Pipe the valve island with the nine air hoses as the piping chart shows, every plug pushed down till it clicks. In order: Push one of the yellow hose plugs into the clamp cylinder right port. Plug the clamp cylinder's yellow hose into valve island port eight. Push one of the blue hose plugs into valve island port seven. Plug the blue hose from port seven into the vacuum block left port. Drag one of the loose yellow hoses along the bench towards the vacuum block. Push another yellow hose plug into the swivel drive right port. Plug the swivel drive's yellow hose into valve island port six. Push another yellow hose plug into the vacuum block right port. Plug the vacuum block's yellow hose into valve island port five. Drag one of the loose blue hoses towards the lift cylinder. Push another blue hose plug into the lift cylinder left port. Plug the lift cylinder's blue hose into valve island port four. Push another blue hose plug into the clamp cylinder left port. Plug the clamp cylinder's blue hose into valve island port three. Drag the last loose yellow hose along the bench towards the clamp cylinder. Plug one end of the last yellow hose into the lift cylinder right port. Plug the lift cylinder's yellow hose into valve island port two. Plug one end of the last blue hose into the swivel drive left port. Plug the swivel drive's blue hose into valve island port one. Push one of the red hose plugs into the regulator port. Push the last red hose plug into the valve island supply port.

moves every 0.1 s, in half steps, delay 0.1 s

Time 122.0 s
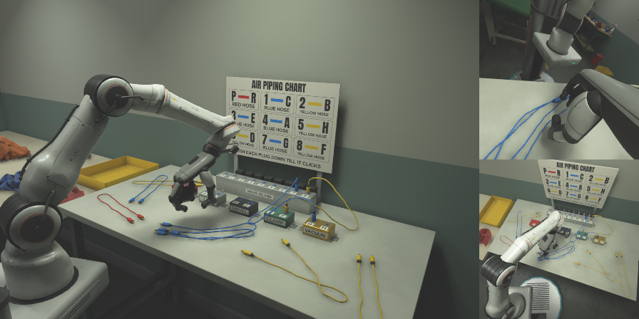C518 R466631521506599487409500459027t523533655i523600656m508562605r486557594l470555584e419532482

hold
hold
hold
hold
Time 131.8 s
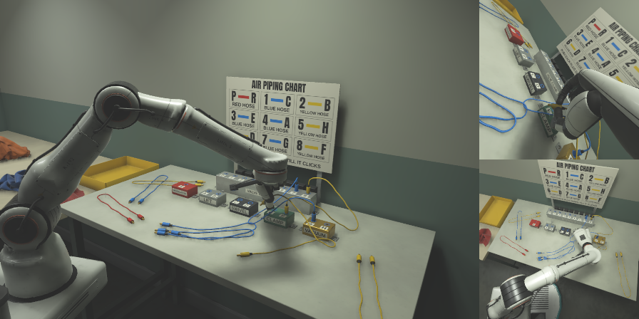C518 R527627534524590537479468592000t525552655i529579657m509564589r486561579l469560572e432534460

R476488540508460465500
R478492539508460465500
R476492537511462466500
R475494539511462466500
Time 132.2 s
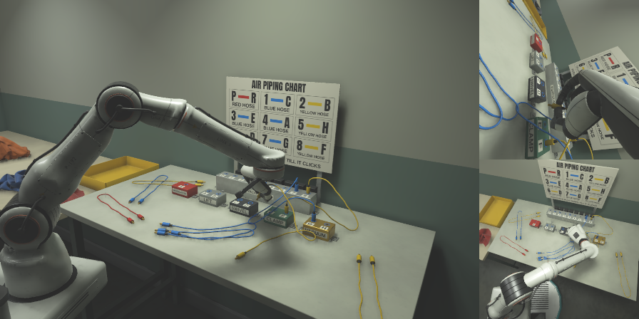C518 R523624542533581548449473581000t525552655i529579657m509564589r486561579l469560572e433535462

R476496540511462466500
R478498539512462464500
R478498539515464465500
R479498538516466466500t503516491
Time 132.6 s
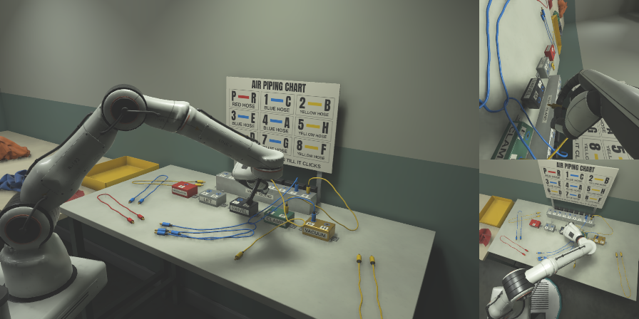C518 R518623553538564567419487558000t525552655i529579657m509564589r486561579l469560572e434537466

R483502532514470470500
R485504525512476477500
R488512517509482485500
R493522511
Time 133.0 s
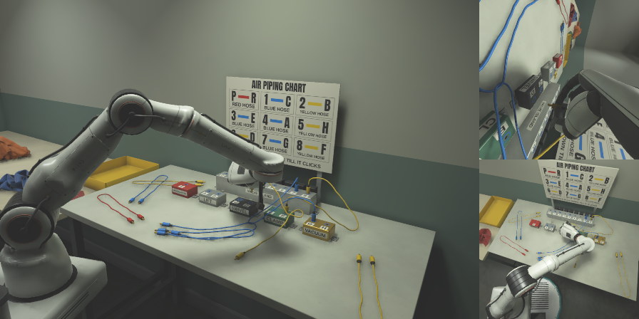C518 R515623560535551579409499541000t526552654i529579657m509564589r486561579l469560572e436540468

R497524503501496502500
R497520500t503515493i500486493
R499510498t503510495i499490495m500500499r499501499
Rt503507497i499493497
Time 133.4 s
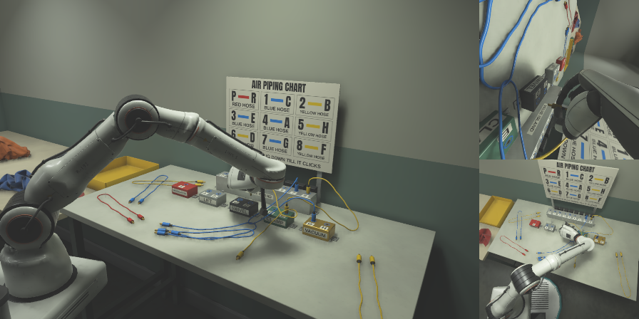C518 R514628561532549581407500536000t526552654i528579657m509564589r486561579l469560572e440544469

hold
Rt501508497m500500501
hold
hold
